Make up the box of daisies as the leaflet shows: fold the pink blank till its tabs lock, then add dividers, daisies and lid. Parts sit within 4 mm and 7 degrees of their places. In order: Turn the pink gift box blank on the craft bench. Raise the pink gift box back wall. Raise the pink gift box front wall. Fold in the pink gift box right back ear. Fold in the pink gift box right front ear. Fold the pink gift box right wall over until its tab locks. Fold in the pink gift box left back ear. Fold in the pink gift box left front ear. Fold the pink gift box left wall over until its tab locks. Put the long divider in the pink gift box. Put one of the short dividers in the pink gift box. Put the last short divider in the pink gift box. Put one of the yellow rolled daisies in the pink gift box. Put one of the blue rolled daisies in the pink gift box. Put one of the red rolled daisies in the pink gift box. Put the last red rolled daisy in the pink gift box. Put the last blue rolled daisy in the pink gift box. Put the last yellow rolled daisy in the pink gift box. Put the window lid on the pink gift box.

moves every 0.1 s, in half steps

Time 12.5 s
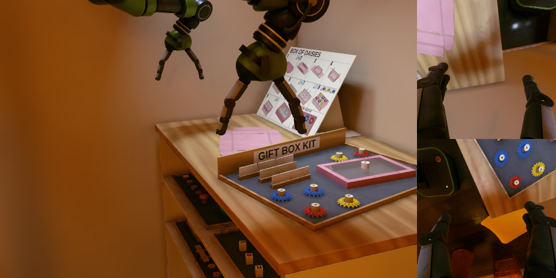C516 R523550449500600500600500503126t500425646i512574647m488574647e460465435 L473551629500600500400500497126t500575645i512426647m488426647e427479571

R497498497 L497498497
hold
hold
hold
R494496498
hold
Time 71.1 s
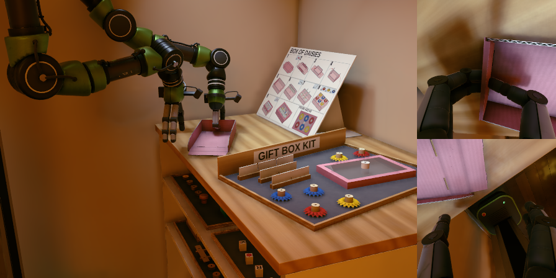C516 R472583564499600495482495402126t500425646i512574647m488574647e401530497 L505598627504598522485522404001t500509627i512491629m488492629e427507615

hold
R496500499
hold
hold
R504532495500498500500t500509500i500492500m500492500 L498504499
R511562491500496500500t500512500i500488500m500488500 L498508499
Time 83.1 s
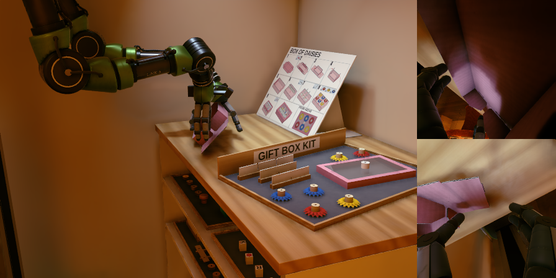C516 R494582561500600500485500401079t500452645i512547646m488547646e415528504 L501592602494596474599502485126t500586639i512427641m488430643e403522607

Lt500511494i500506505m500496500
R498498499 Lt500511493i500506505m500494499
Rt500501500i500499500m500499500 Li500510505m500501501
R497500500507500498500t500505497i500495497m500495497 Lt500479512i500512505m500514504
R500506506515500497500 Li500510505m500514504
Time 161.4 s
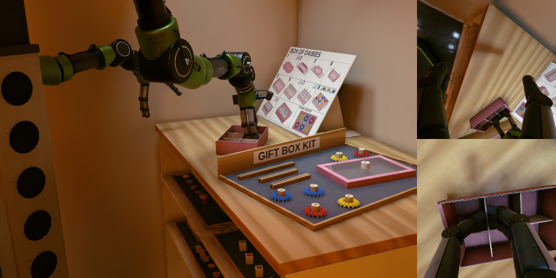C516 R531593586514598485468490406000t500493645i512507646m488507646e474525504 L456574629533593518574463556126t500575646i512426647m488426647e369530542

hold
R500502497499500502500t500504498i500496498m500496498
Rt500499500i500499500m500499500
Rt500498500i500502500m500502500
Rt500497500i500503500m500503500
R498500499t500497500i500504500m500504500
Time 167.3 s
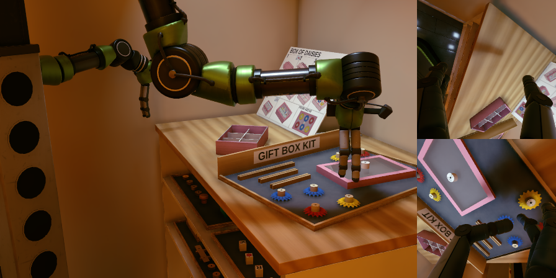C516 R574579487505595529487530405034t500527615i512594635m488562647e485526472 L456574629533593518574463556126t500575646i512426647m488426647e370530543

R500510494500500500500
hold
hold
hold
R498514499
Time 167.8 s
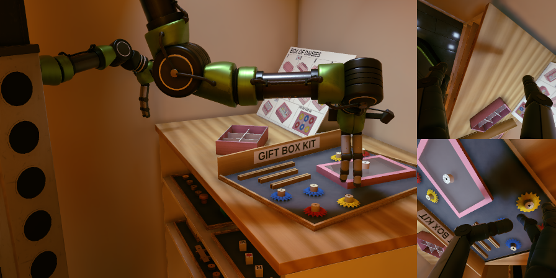C516 R574580487504595529487530405034t500527615i512594635m488562647e485526472 L456574629533593518574463556126t500575646i512426647m488426647e370530543

R496528499499500502500
R496538499
R497538500
R497532500
R498522499
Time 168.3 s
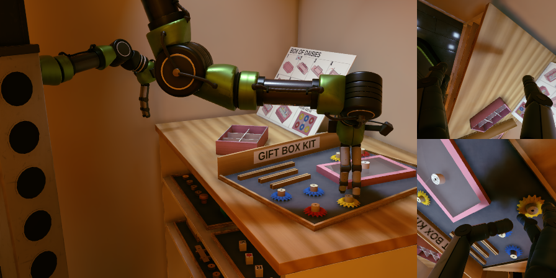C516 R574587487504596529487529405034t500527615i512594635m488562647e486525472 L456574629533593518574463556126t500575646i512426647m488426647e370530543

R498512499
R498506499
hold
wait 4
R497496500
hold
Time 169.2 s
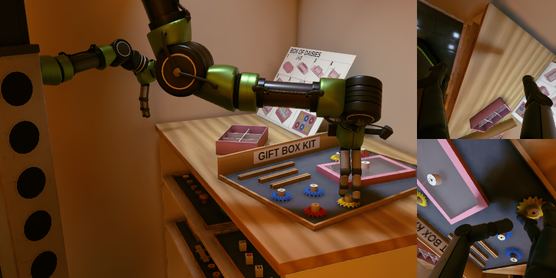C516 R574589486504596529486529405034t500527615i512594635m488562647e487525472 L456574629533593518574463556126t500575646i512426647m488426647e370530543

hold
hold
Ri500495503m500502500
R497498500i500494504
Ri500494504
Ri500496503m500502500
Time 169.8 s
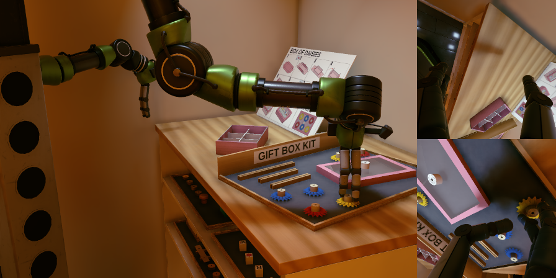C516 R574589487504596529486529405032t500527615i512588639m488564647e487525472 L456574629533593518574463556126t500575646i512426647m488426647e370530543

Ri500495503
Rm500502500
Ri500494503
hold
Rm500503500
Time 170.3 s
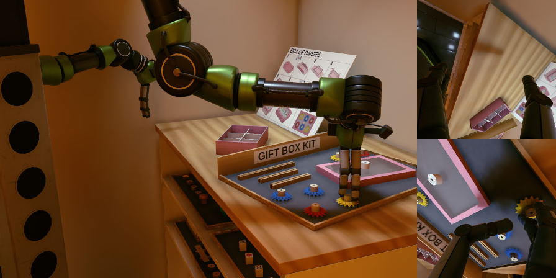C516 R574589487504596529486529405031t500527615i512585641m488564647e487525472 L456574629533593518574463556126t500575646i512426647m488426647e370530543

hold
Ri500498502m500505499
Rm500507498
hold
hold
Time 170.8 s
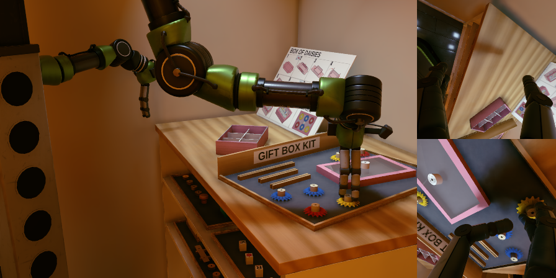C516 R574589487504596529486529405033t500527615i512587641m488566647e487525472 L456574629533593518574463556126t500575646i512426647m488426647e370530543

R496472499
R496442502
R493410518
R485394542
R473408585
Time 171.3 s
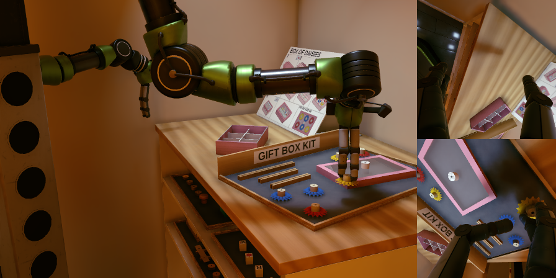C516 R573576490504596529486529405033t500527615i512587641m488567647e484526473 L456574629533593518574463556126t500575646i512426647m488426647e370530543

R461432624
R452460653
R448478668
R447490672501498498500
R447494672
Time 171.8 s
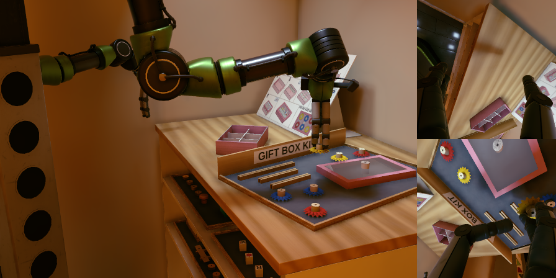C516 R564569520504596528487528405033t500527615i512587641m488567647e475528479 L456574629533593518574463556126t500575646i512426647m488426647e370530543

R447496672503498500500
R447498672
R448498673
R447498675
R447498675
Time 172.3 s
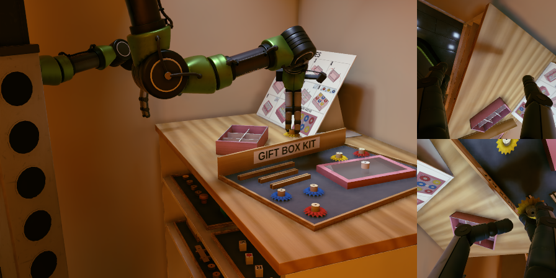C516 R554569554503596528487528405033t500527615i512587641m488567647e472529484 L456574629533593518574463556126t500575646i512426647m488426647e370530542

R447498675501498498500
R448498673
R450498675
R448500673
R448504673
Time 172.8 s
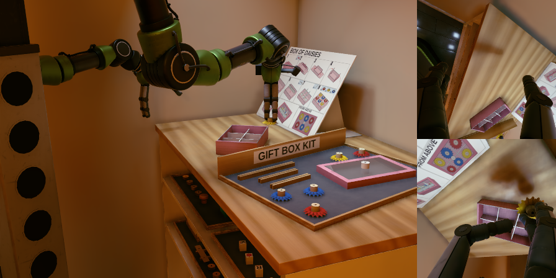C516 R544569588503596528488528405033t500527615i512587641m488567647e477526494 L456574629533593518574463556126t500575646i512426647m488426647e369530542

R452522663
R456540646
R469550599
R482546555
R493532520
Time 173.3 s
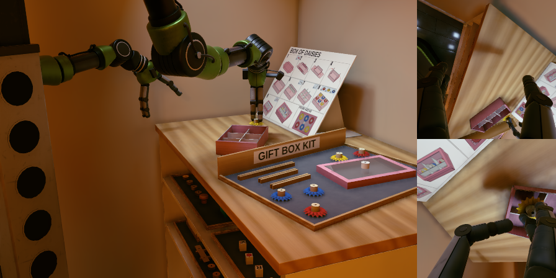C516 R537577611503596528488528405033t500527615i512587641m488567647e481522508 L456574629533593517574463556126t500575646i512426647m488426647e369530542

hold
R498506499
hold
hold
hold
hold
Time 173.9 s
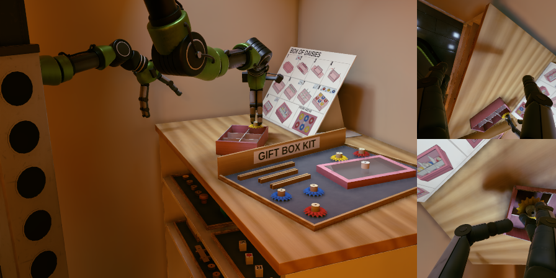C516 R537578611504596529488529405033t500527615i512587641m488567647e482521509 L456574629533593518574463556126t500575646i512426647m488426647e369530542

hold
hold
R500498497
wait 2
R500510497502498501500
R501522498
R501536498
R500544500
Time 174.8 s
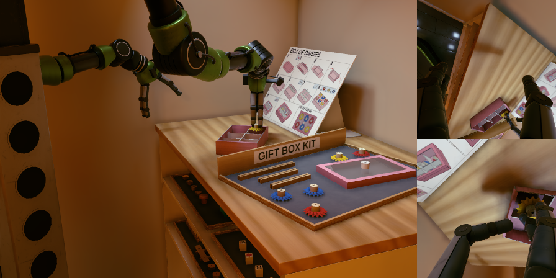C516 R537581611503596529489529405033t500527615i512587641m488567647e482521509 L456574629533593518574463556126t500575646i512426647m488426647e369530542

R498546499
R498540499
R497532497
R498522499
hold
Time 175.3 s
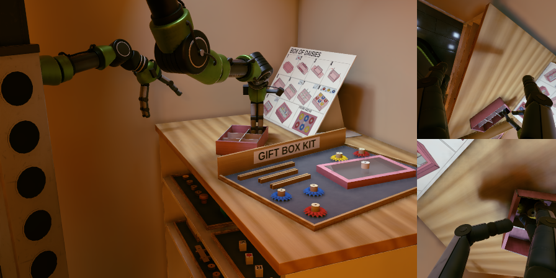C516 R537589611503596529489529405033t500527615i512587641m488567647e483520510 L456574629533593518574463556126t500575646i512426647m488426647e369530542

hold
hold
hold
Ri500506496m500500499
Rm500502499
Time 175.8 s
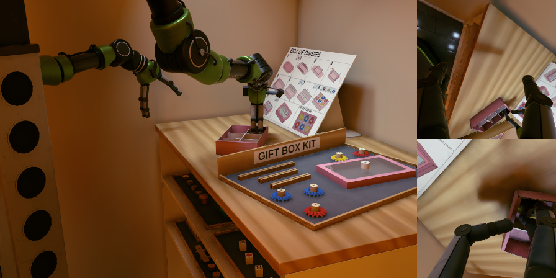C516 R537590611503596529489529405033t500527615i512588640m488567647e483520511 L456574629533593518574463556126t500575646i512426647m488426647e369530542

Ri500506496m500502498
Ri500506496m500500499
Ri500503498m500497500
Ri500501499m500495501
Ri500502498
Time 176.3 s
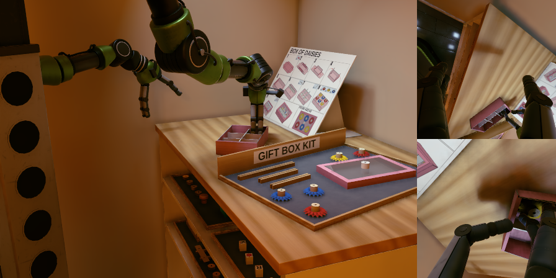C516 R537590611503596529489529405036t500527615i512595635m488564646e483520511 L456574629533593518574463556126t500575646i512426647m488426647e369530542

Ri500502499
Ri500499500
Ri500499501
hold
Ri500499500
Ri500500499
Ri500500499
Ri500500501
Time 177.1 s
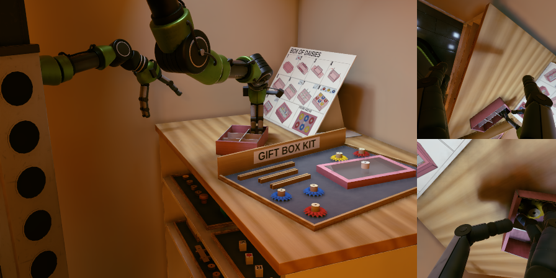C516 R537590611503596529489529405035t500527615i512595634m488563647e483520511 L456574629533593518574463556126t500575646i512426647m488426647e369530542

R500492497i500499501
R500480497
R500456497i500502498
R498432493i500503498
R503416469i500503498
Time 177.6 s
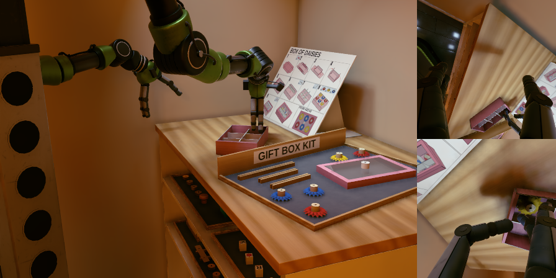C516 R537583611503596529489529405034t500527615i512594637m488563647e482521510 L456574629533593518574463556126t500575646i512426647m488426647e369530542

R510416435i500503498
R518436395i500502498
R524460363i500502498
R527480343i500502498
R530490337500502500500i500503498
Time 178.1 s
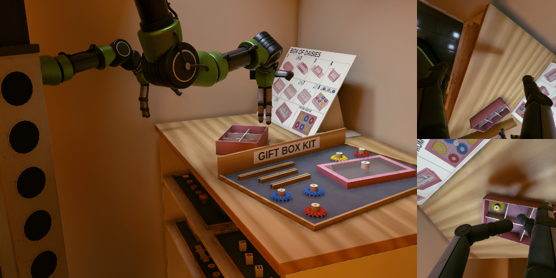C516 R542573588503595530489530405034t500527615i512593637m488563647e477526496 L456574629533593517574463556126t500575646i512426647m488426647e369530542

R530496334i500503498
R530498334
R530500334i500502498
R528500333i500502498
R529500331
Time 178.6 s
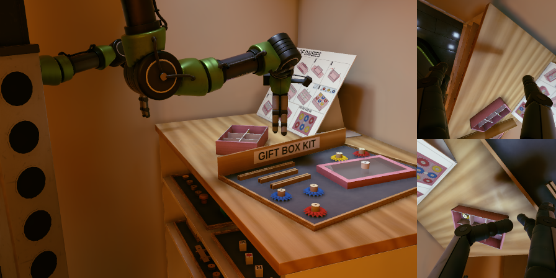C516 R548572556503595530488530405034t500527615i512593637m488563647e469529483 L456574629533593517574463556126t500575646i512426647m488426647e369530542

R529498331i500503498
R531498333i500503498
R530500334498502499500
R530500334i500502498
R530506334i500502498
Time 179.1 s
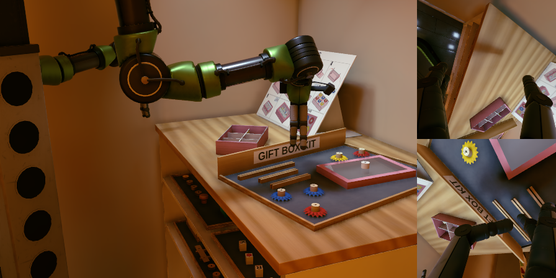C516 R555572524504595530487530406035t500527615i512595636m488563647e465530479 L456574629533593517574463556126t500575646i512426647m488426647e370530543

R527522343
R525540362499500502500i500503498
R516544404i500503498
R509538445
R504524477i500502498
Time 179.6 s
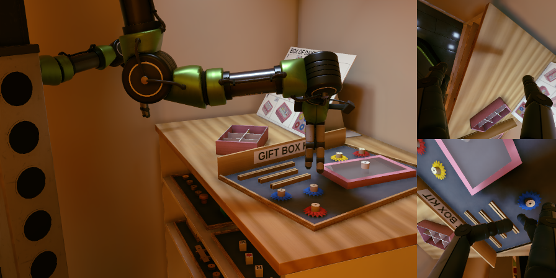C516 R559579503503595530487530405035t500527615i512596635m488563647e469529477 L456574629533593518574463556126t500575646i512426647m488426647e370530543

R501512493i500502498
Ri500502498
Ri500500499
Ri500498501
hold
R498502499i500499501
R496514499498502499500
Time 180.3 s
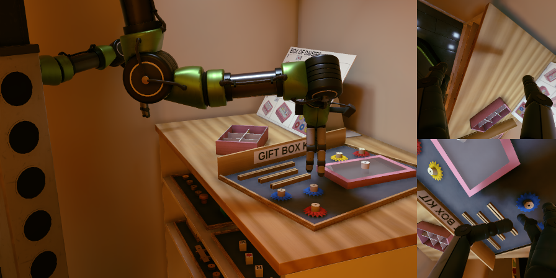C516 R559580502503596529487530405035t500527615i512595635m488563647e469529477 L456574629533593518574463556126t500575646i512426647m488426647e370530543

R496530499
R496538499
R497540500
R498532499
R498524499
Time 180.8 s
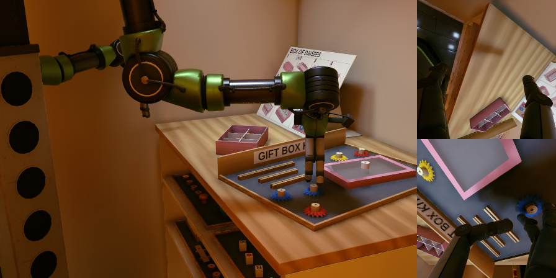C516 R559587502504596529486529405035t500527615i512595635m488563647e469529477 L456574629533593518574463556126t500575646i512426647m488426647e370530543

R498514499
hold
hold
hold
Ri500495503m500502500
Ri500494504
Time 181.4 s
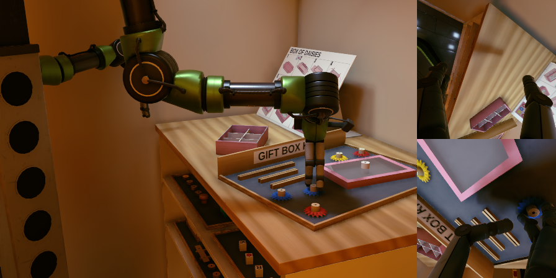C516 R559589502504596529487529405034t500527615i512592637m488564647e469529477 L456574629533593518574463556126t500575646i512426647m488426647e370530543

Ri500494504
Ri500494504m500502500
Ri500494503
hold
Ri500493504m500502500
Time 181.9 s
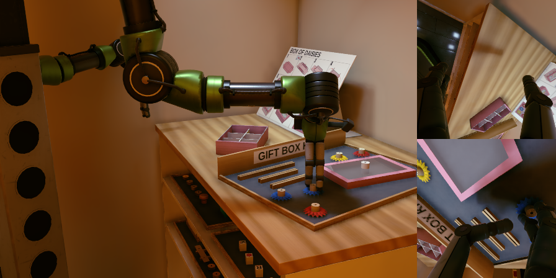C516 R559589502504596529487529405031t500527615i512586641m488565647e469529477 L456574629533593518574463556126t500575646i512426647m488426647e370530543

Ri500495503
Ri500497502
Ri500496503m500505499
Ri500495503m500507498
Ri500494503m500507498
hold
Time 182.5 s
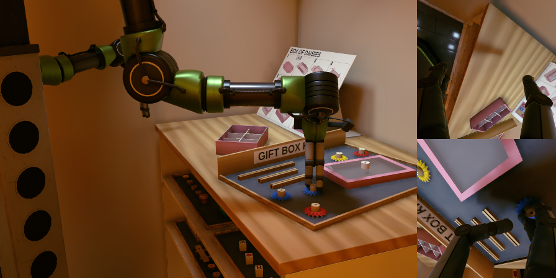C516 R559589502504596528487529405031t500527615i512585642m488565647e469529477 L456574629533593518574463556126t500575646i512426647m488426647e370530543

hold
R498472499m500504499
R496444502m500506498
R493412515m500507498
R488398537
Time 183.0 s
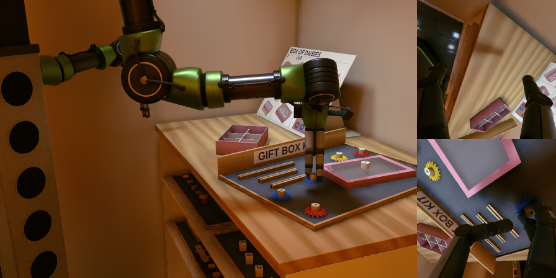C516 R559580503504596528486529405031t500527615i512585642m488565648e468529477 L456574629533593518574463556126t500575646i512426647m488426647e370530543

R476410579
R465432619i500495502
R458458650
R455476663503498500500
R452488669
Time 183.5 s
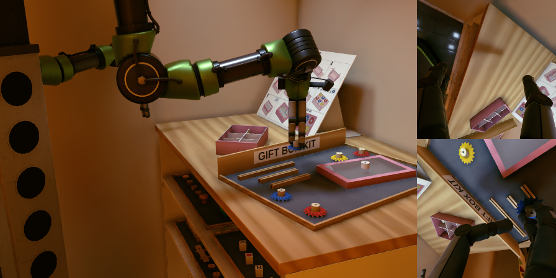C516 R552569528504596528487528405031t500527615i512585641m488565647e464530479 L456574629533593518574463556126t500575646i512426647m488426647e370530543

R452494669
R451496670
R451498670
R451498670501498498500
R451498670
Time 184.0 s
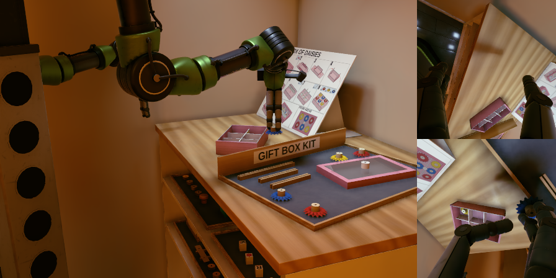C516 R543569561504596528488528405031t500527615i512585641m488565647e465529482 L456574629533593518574463556126t500575646i512426647m488426647e370530542

R451500670
R452504669
R456524659503498500500
R461544640
R471552596
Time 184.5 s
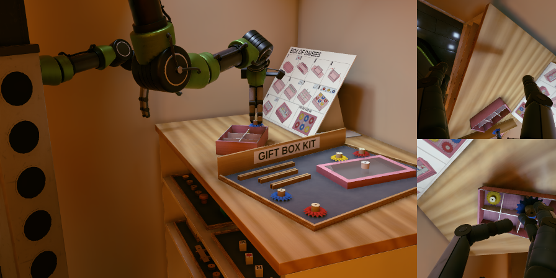C516 R534573592504596528489528405031t500527615i512585641m488565647e472527493 L456574629533593518574463556126t500575646i512426647m488426647e369530542

R485546552
R495530519
R497516503
hold
hold
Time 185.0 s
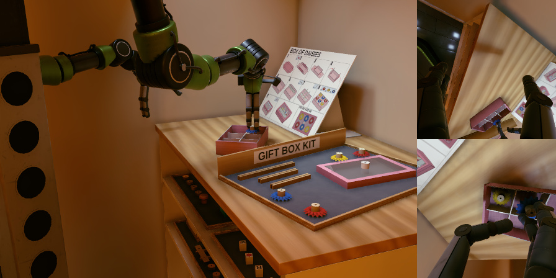C516 R533578596504596529489529405031t500527615i512585641m488565647e474527496 L456574629533593518574463556126t500575646i512426647m488426647e369530542

hold
hold
R500510500
R500522500
R500536500
R500544500
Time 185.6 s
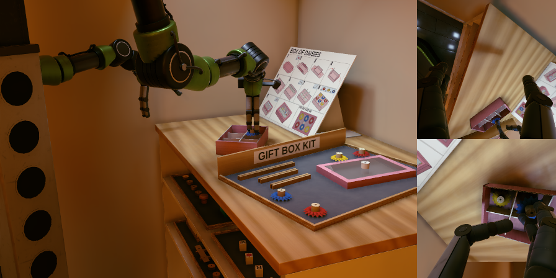C516 R533581597504596529489529405031t500527615i512585641m488565647e474526497 L456574629533593518574463556126t500575646i512426647m488426647e369530542

R500546500
R500542497
R500532497
R500520497
R498510499
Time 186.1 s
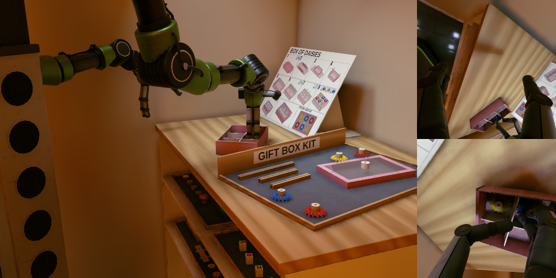C516 R533589597504596529489529405031t500527615i512585641m488565647e475526497 L456574629533593518574463556126t500575646i512426647m488426647e369530542

hold
hold
R498500499
hold
hold
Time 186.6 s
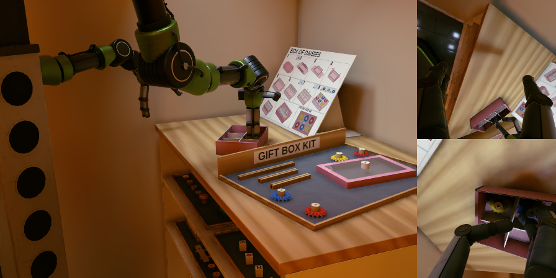C516 R533590597504596529489529405031t500527615i512585641m488565647e475526498 L456574629533593518574463556126t500575646i512426647m488426647e369530542

hold
hold
Ri500502499m500500499
Ri500507496
hold
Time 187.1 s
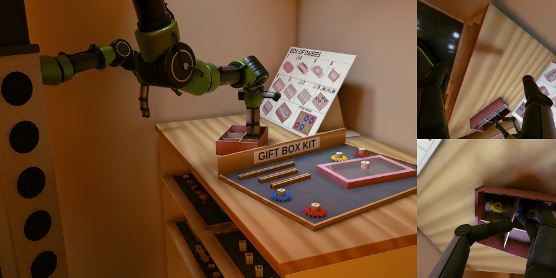C516 R533590597504596529489529405033t500527615i512589639m488565647e475526498 L456574629533593518574463556126t500575646i512426647m488426647e369530542

Ri500506496
Ri500505496
Ri500503498
hold
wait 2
R498492499
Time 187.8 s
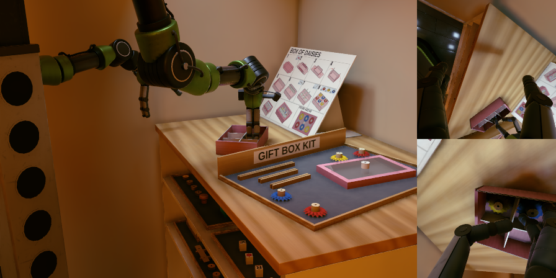C516 R533590597504596529489529405036t500527615i512595635m488565647e475526498 L456574629533593518574463556126t500575646i512426647m488426647e369530542

R498480499
R498454499
R501428493
R505414463
R512416421
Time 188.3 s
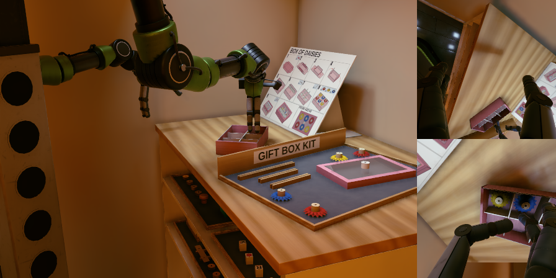C516 R533579594504596529489529405036t500527615i512595635m488565647e474527496 L456574629533593517574463556126t500575646i512426647m488426647e369530542

R518440376
R524462347
R525482330
R526492323
R527496322500502500500
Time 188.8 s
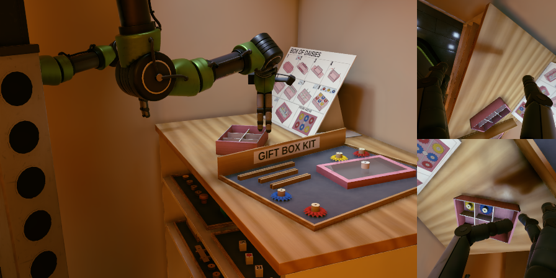C516 R539573564504596529489530405036t500527615i512595635m488565647e465529482 L456574629533593518574463556126t500575646i512426647m488426647e369530542

R527498322
R528500320
R527500319
R527500319
R527500319
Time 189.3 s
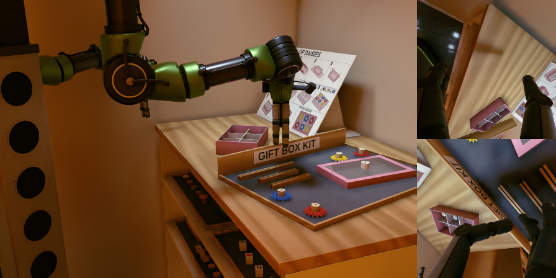C516 R545572529504595530488530405036t500527615i512595635m488565647e457530477 L456574629533593517574463556126t500575646i512426647m488426647e370530543

R527500319497502500500
R527500319
R528500320
R527504322
R528518327
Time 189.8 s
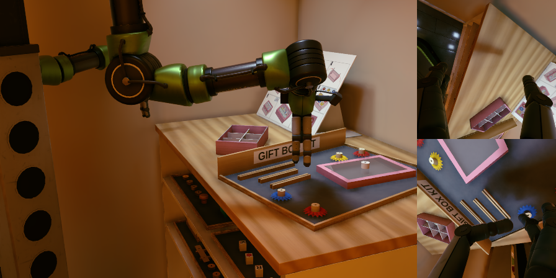C516 R551573494505595530487530405036t500527615i512595635m488565647e460530477 L456574629533593517574463556126t500575646i512426647m488426647e370530543

R523534342
R517542386499500502500
R508542434
R502530473
hold
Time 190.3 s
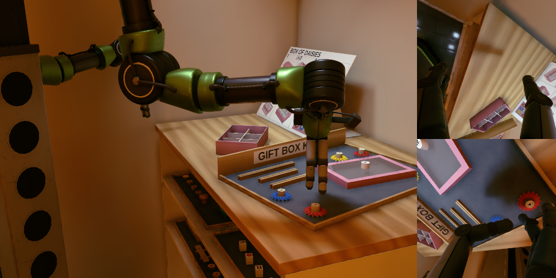C516 R554580477504595529487530405036t500527615i512595635m488565647e469529474 L456574629533593518574463556126t500575646i512426647m488426647e370530543

hold
hold
hold
R500514497
R500528497
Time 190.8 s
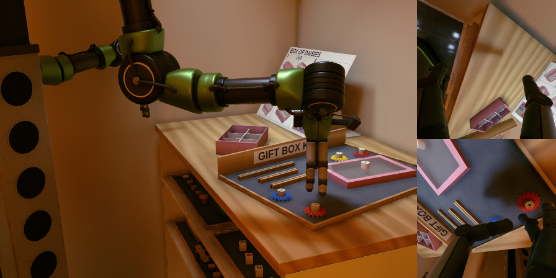C516 R554581477504596529487529405036t500527615i512595635m488565647e469529474 L456574629533593518574463556126t500575646i512426647m488426647e370530543

R500538497
R498540499
R498532499
R498524499
R497514500
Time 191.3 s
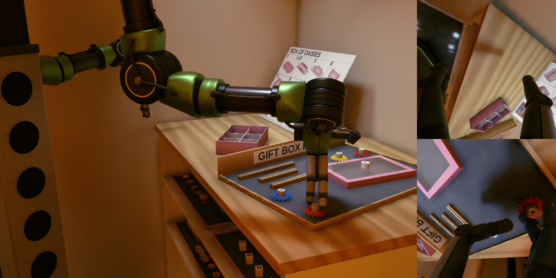C516 R554588477504596529487529405036t500527615i512595635m488565647e470529474 L456574629533593518574463556126t500575646i512426647m488426647e370530543

hold
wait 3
R498498499
Ri500495503m500501500
Ri500494504
Ri500494504
